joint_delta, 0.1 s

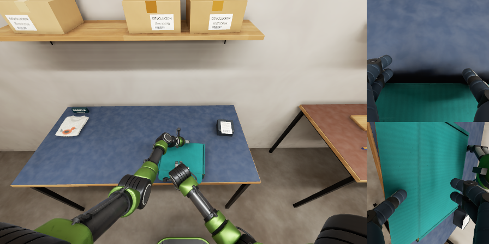R joints -39 -1 98 -3 -93 34, 485 24 114, 70 6 -71, 71 5 71, 67, tips 0 -42 145, 12 43 147, -12 43 146. L joints -12 29 45 52 -47 49, 735 26 73, 64 -6 -77, -16 -99 -5, 110, tips 0 64 146, 12 -63 146, -12 -63 147. Torso joints 749. Base. Head 0 48. Camera 113 0 953, 67 0 -74, 0 -100 0

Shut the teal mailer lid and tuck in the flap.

R500501493501506500513t500489500i500504500m500504500 L500500499500500500501t500500500i500500501m500500501 B500500500
